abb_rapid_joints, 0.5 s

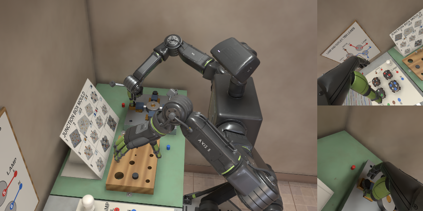R joints 104 40 -123 95 -104 95 -36, 493 -319 96, 0 0 -100, 1 -100 0, 36, tips 15 21 124, 23 72 126, 6 72 126, -10 40 66, -22 39 60. L joints 13 114 30 103 112 -89 24, 353 390 470, 0 0 -100, -100 0 0, 96, tips 15 12 123, 21 -106 124, 4 -106 125, -13 -107 122, -28 -104 102. Torso joints 422. Base. Camera 255 1014 1173, 5 -77 -63, -100 -9 3
T_ROB_R: MoveAbsJ [103.7,39.9,-122.8,95.2,-103.8,94.9,-36.4], vmax, fine, tool0;
T_ROB_R: g_MoveTo 35.7;
T_ROB_R: Set_thumb [15.1,21.3,124.1];
T_ROB_R: Set_index [23.3,72.2,125.8];
T_ROB_R: Set_middle [6.4,72.0,125.6];
T_ROB_R: Set_ring [-9.8,39.8,66.2];
T_ROB_R: Set_little [-21.5,38.7,59.9];
T_ROB_L: MoveAbsJ [12.7,114.2,30.0,102.6,112.3,-88.6,23.6], vmax, fine, tool0;
T_ROB_L: g_MoveTo 96.0;
T_ROB_L: Set_thumb [15.0,12.0,123.1];
T_ROB_L: Set_index [21.1,-105.7,124.2];
T_ROB_L: Set_middle [4.0,-106.2,125.3];
T_ROB_L: Set_ring [-12.6,-106.9,121.5];
T_ROB_L: Set_little [-28.2,-104.4,102.2];
Set_torso [422.1];
Set_base [0.0,0.0,0.0];

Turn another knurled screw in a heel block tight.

T_ROB_R: MoveAbsJ [107.3,59.6,-125.8,114.0,-130.4,66.2,-83.8], vmax, fine, tool0;
T_ROB_R: g_MoveTo 35.6;
T_ROB_R: Set_thumb [15.3,21.4,124.1];
T_ROB_R: Set_index [23.3,72.0,125.8];
T_ROB_R: Set_middle [6.4,71.9,125.6];
T_ROB_R: Set_ring [-9.8,39.8,66.1];
T_ROB_R: Set_little [-21.3,38.6,60.0];
T_ROB_L: MoveAbsJ [12.7,114.1,29.9,102.8,112.1,-88.5,23.7], vmax, fine, tool0;
Set_torso [423.1];
Set_base [-0.1,0.0,0.0];
